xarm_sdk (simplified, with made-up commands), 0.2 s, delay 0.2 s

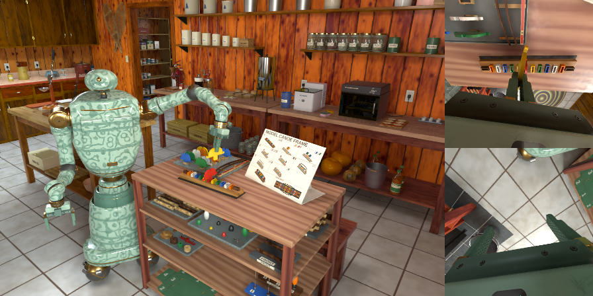R 372 -295 617, 0 0 -100, 0 100 0, 110. L 541 501 982, 4 -20 -98, 96 27 -1, 6. Base. Camera 2041 -100 1569, -87 37 -34, 39 92 0
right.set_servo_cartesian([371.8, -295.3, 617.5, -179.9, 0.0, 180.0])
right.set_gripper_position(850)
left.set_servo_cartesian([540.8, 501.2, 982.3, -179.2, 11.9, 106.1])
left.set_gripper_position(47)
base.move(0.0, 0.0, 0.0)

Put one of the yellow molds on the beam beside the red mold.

right.set_servo_cartesian([371.8, -295.3, 617.4, -180.0, 0.0, 180.0])
left.set_servo_cartesian([610.4, 466.2, 943.2, -179.9, 11.8, 120.8])
left.set_gripper_position(0)
base.move(0.0, -0.1, 0.0)
